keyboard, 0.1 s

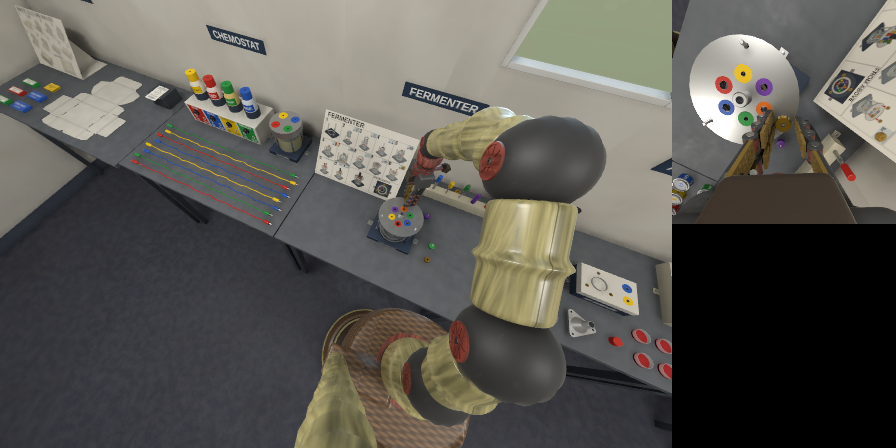R 285 767 484, 0 100 -2, -17 2 99, 32. Base. Camera 1722, 0 90 44, 100 0 0

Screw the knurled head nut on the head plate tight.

> d1 q12
